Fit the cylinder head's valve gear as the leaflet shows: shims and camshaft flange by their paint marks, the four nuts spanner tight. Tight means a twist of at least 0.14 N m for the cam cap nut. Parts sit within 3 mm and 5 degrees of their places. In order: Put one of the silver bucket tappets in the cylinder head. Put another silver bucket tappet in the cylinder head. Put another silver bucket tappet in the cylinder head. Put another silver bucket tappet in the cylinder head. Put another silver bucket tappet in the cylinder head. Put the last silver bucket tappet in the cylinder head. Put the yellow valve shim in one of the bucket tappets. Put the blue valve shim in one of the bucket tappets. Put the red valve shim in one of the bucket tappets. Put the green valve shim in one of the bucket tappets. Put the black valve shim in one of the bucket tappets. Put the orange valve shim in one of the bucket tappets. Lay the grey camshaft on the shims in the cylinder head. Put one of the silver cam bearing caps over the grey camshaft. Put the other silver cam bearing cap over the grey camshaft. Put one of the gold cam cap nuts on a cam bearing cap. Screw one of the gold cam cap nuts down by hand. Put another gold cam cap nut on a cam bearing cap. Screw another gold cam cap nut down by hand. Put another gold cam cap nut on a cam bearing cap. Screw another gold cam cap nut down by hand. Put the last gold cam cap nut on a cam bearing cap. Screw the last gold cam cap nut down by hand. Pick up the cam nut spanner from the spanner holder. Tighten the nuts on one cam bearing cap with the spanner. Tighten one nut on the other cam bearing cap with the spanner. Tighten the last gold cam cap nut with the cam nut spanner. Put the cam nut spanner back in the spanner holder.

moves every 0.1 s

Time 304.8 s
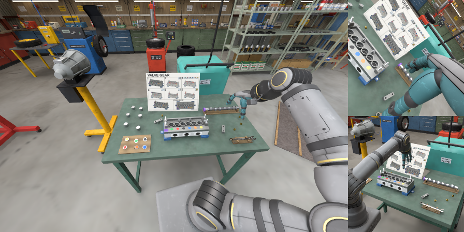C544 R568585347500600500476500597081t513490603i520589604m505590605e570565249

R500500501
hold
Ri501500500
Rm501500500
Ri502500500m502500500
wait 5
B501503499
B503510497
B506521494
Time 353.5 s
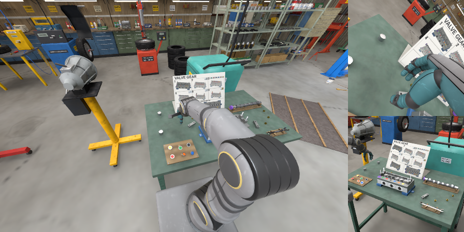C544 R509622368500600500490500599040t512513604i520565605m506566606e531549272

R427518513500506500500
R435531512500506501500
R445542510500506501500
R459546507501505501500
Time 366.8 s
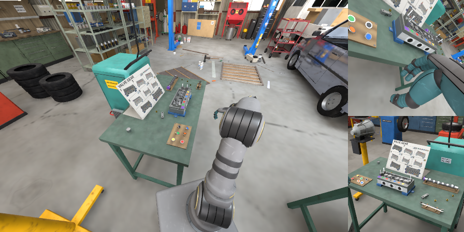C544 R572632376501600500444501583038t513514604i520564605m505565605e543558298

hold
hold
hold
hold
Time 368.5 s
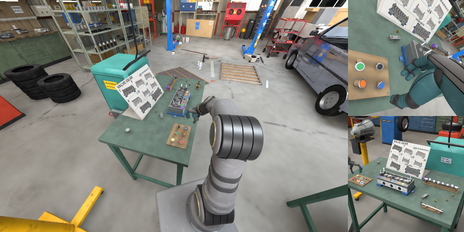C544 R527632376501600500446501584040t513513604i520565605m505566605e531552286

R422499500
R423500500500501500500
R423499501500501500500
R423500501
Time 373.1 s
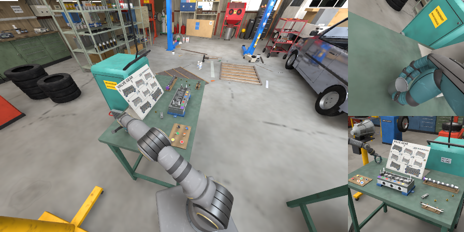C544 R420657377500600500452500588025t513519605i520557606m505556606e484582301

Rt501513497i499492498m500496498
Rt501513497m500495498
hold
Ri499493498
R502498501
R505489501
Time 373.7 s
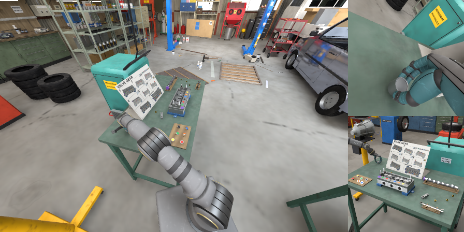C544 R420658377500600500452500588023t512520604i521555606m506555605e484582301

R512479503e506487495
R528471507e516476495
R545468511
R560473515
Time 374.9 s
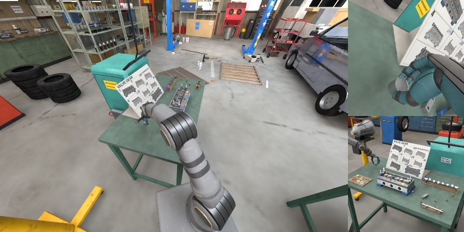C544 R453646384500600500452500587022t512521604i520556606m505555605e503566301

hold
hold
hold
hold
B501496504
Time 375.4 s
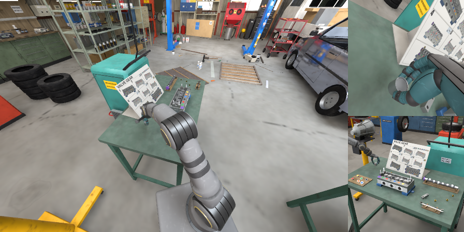C544 R453645385500600500452500588022t512521604i520556606m505555605e504565302

B502489513
B503481523
B504473533
B505466542
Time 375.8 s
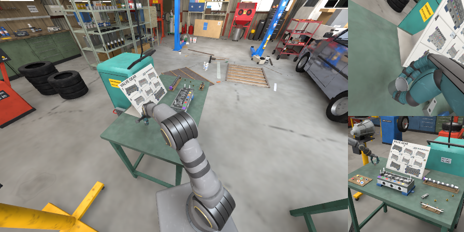C544 R453645385500600500452500588022t512521604i520556606m505555605e503565302

B507458551
B509452558
B510445566
B511441572
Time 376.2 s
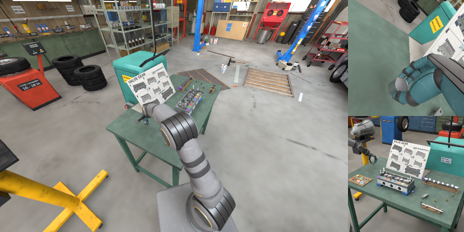C544 R453645385500600500452500588022t512521604i520556606m505555605e502565301

B513436578
B514433582
B514430586
B515428588
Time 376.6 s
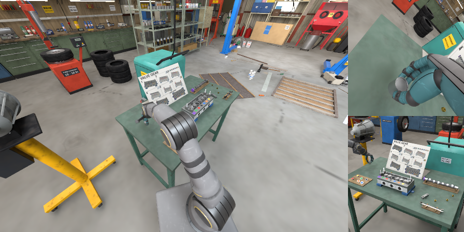C544 R453645385500600500452500588022t512521604i520556606m505555605e502565302

B515427589
B515428588
B515429587
B515431584
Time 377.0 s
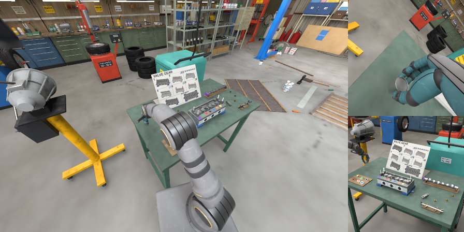C544 R453645385500600500452500588022t512521604i520556606m505555605e502565302

B513434581
B512438576
B511443571
B510448564
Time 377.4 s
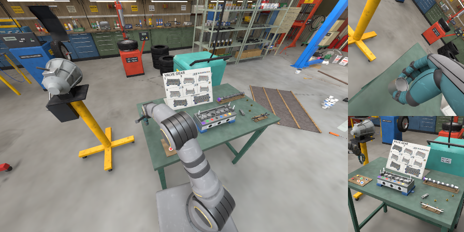C544 R453645385500600500452500588022t512521604i520556606m505555605e503566302

B508454556
B507460547
B505468538
B504476529
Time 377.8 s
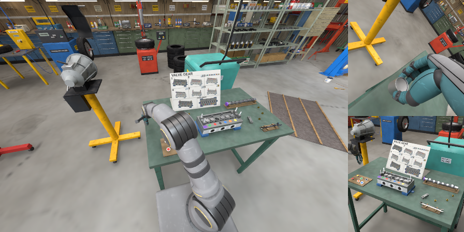C544 R453645384500600500452500588022t512521604i520556606m505555605e502566301

B502484520
B501492510
B499494503
Ri499490497m500495499 B495487499
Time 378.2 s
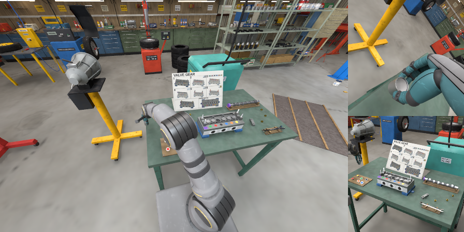C544 R453646385500600500452500588022t512521604i520556606m505555605e504565302

B491474499
B487461499
B483451500
B480443500
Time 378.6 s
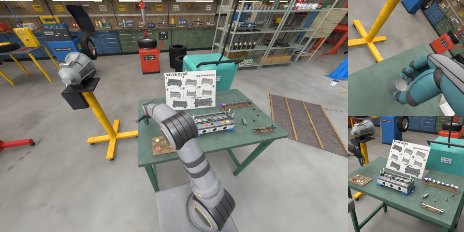C544 R453646385500600500452500588022t512521604i521555606m505555606e504565301

Rt502516496i498490497m500495498 B478438500
B478435500
B478434500
Ri498489497 B479437500
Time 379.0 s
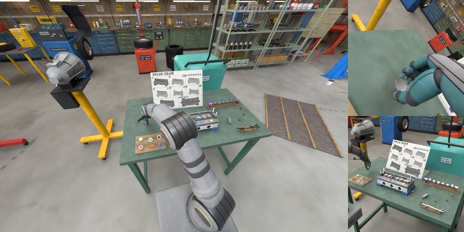C544 R453645385500600500452500588022t512521604i521555606m505555605e500565302

B480442500
B482450500
B486460500
B490471499
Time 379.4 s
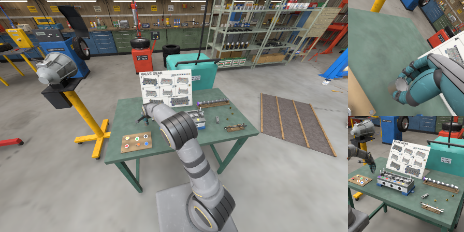C544 R452645385500600500452500588022t512521604i521555606m505554605e501566302

B495484500
hold
hold
hold
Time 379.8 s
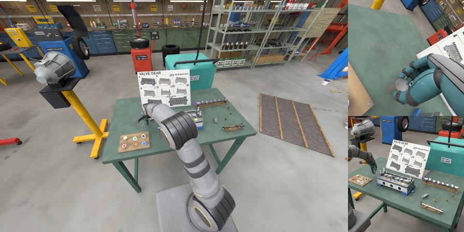C544 R453645385500600500452500588022t512521604i521555606m505554605e504565302

hold
hold
hold
R503490501
R507480501500502500500
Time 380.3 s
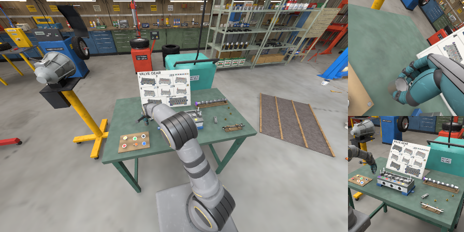C544 R453645385500600500452500588022t512521604i521555606m505554605e504565301

R519467503500505500500
R531459504500508500500
R542453506500511500500
R548450507500512500500
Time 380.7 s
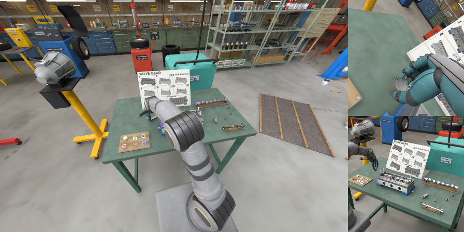C544 R460634386500600500457500590022t512521604i521555606m505554605e508561298

R551450507500512500500
R552453507500512500500
R551463507500513500500
R549477507499514500500
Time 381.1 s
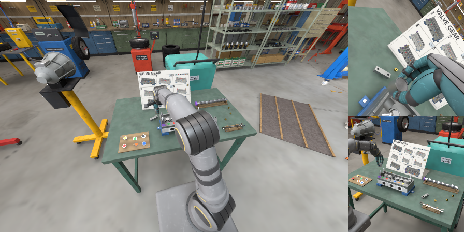C544 R475620388499600500470500595022t512521604i521555606m505554605e514556292

R551496508499514499500
R555513508500514499500
R557524508500513499500
R558530508500512500500
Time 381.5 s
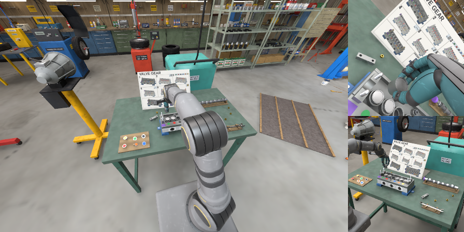C544 R491621390500600500484500599022t512521604i521555606m505554605e517555291

R552530507500511500500
R545528507500509500500
R532523505500507500500
R521518503
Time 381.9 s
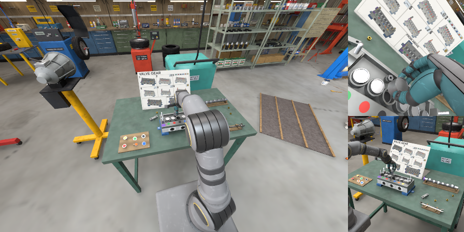C544 R504629392500600500493500600022t512521604i521555606m505554605e519555293

hold
hold
R502502500
hold
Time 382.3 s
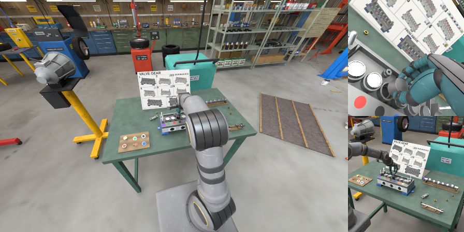C544 R508633392500600500496500600022t512521604i521555606m505554605e519556294

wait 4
R499500500
hold
hold
hold
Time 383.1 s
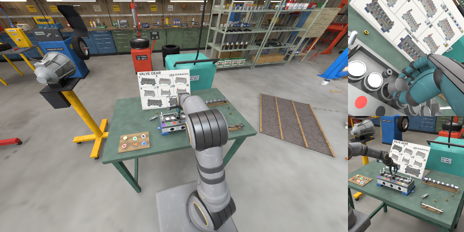C544 R508633392500600500496500600022t512521604i521555606m505554605e519556294

hold
R501506501
R502512501
R502517501
R502518500
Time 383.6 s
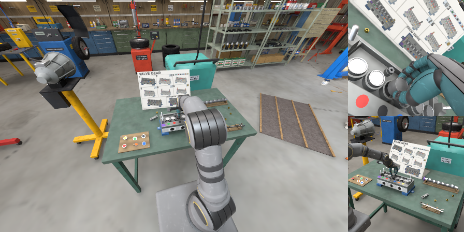C544 R508636392500600500496500600022t512521604i521555606m505554605e519556295

R501516500
R500514500t502513497i498491497m501496498
R500510500t501504499i499497499m500499499
R500506500t500499500i500501500m500501500
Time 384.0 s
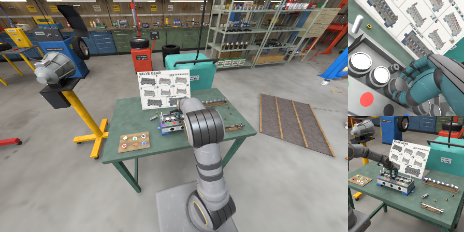C544 R508640392500600500496500600023t513520604i521556606m505555605e518557297

R501503500t500499500i500501500m499501500
Rt500499500i500502500m500502500
Rt500498500i500502500m500502500
Rt500495500i500507500m500507500
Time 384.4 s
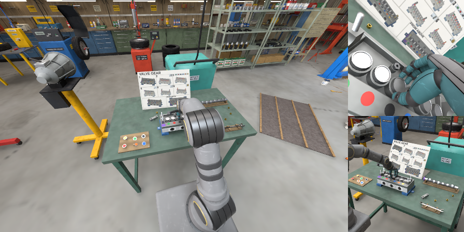C544 R508641392500600500496500600028t512518604i521559606m505557605e518557297

Rt500494500i500507500m500510500
hold
Ri499502499m501503500
R500499500
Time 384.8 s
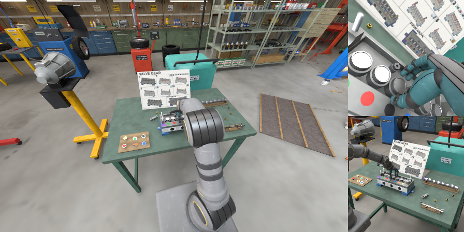C544 R508641392500600500496500600040t512513604i520565605m505566605e518557297

R500492500m500499500
R500485500m500499500
R501481501t500502500
R501483501
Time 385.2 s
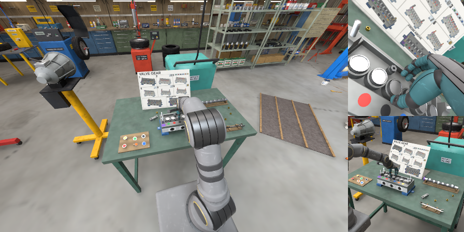C544 R508637392500600500496500600039t512513605i520565605m505565605e519557296

R500489500
R500494500
hold
hold
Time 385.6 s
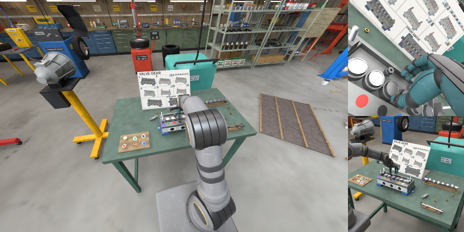C544 R508635392500600500496500600038t512514605i520565605m505565605e519556295

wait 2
Rt500497500i499503501m500496499
Rt500490501i498511502m499483489
Rt501482500i496518500m499477476
Rt500480498i495517498m500478465
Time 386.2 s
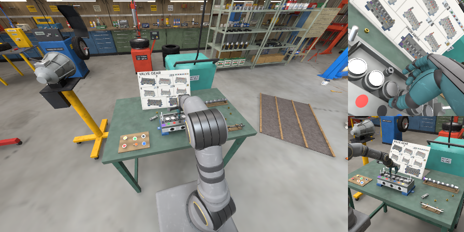C544 R508635392500600500496500600045t512505605i518577607m504548593e519556295

Rt500485498i495512497m501489471
Rm501496483
Rm500499493
Rm500500497
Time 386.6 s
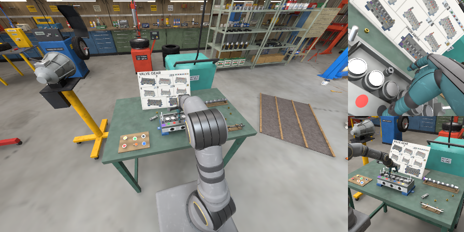C544 R508635392500600500496500600060t512490603i513588604m505536564e519556295

Ri500501500
R499499500501499500500t500502501i500493501
R492495497501495500500t500507501i500487495
R482489494501490500500t501510498i500485490
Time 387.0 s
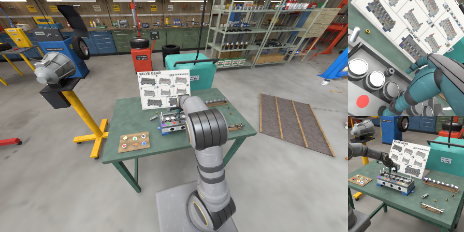C544 R507634392500600500494499600051t512493604i513577602m505537562e519556295

R468483489500483500500t500511494i500488487
R455478485500476500500i500490492
R444478481499471500500i500497496
R438479479500468500500t501501490i500497499
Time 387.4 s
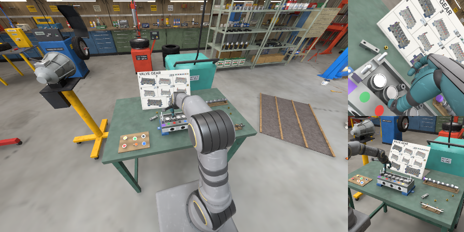C544 R494628387500600500470500595034t513505602i513566591m505537562e521554292

R434484477500467501500t500502488i501497500
R432490476500467501500t500509491i500497500
R431497476499466501500t500501500
R431503476499465500500t500503500i501495499m500500499
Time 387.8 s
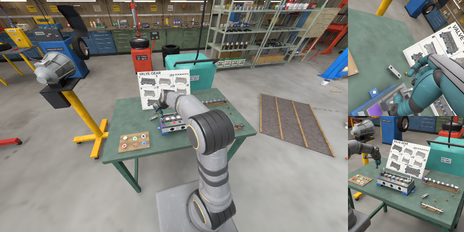C544 R473625380500600500439500579028t513510594i513563591m505537562e520554292

R432510477500464500500t500502498i500499500m500499500
R433515477500465501500t500502496i500501500m500500501
R434521477500466501500m500500501
R436526478500468501500t500502499i499500500
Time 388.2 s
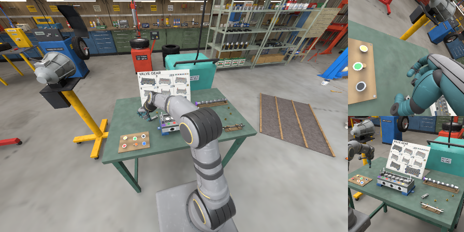C544 R452630373500600500414500552025t513512590i514563591m505537563e517558298

R437530478500469501500t500505499i500496499m500500498e476525527
R439533479500470501500t500501500i500500501m500500499
R442534479500471501500t500501500i500499500
R446534481500472500500t501500500i500502500m500500501
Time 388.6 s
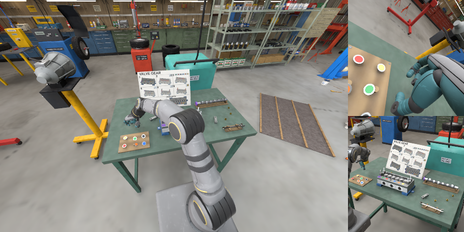C544 R434640367500600500403500522022t513515590i514561591m505537562e509566307

R454530484500475501500
R462526487500479501500
R472519491500484501500
R481513493500489501500
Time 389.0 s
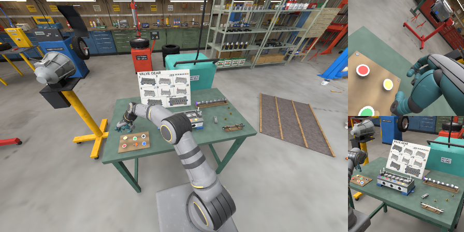C544 R423647363500600500400500502022t514515590i514563591m505537562e502577313

hold
R496503498
R499500500500499500500
hold
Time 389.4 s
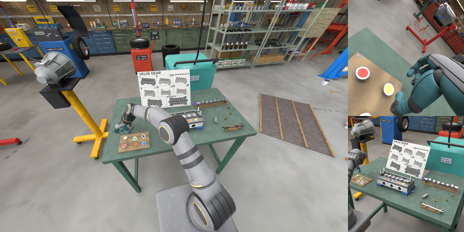C544 R420649362500600500400500496022t514515590i514563591m505537562e500580314

hold
hold
R501507500
R501515499500500501500
R502524499
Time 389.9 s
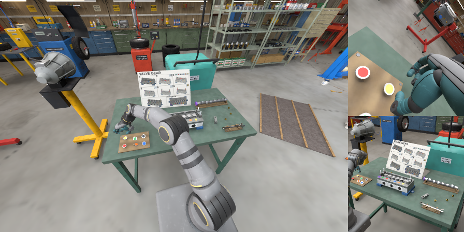C544 R420651362500600500400500496022t514515590i514563591m505537562e500580314

R502527499
R501525500
R501520500t500502500i500498500
R501513500t500504500i500495500
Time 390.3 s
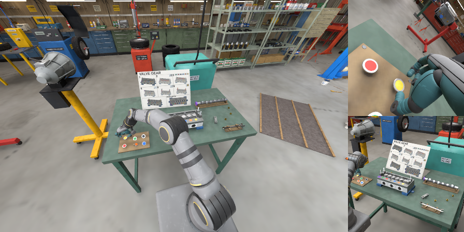C544 R420658362499600500400499496022t514515590i514563591m505537562e500583316

R501507500
Rt500504500i500495500
Ri500496500
Rt500502500i500495500
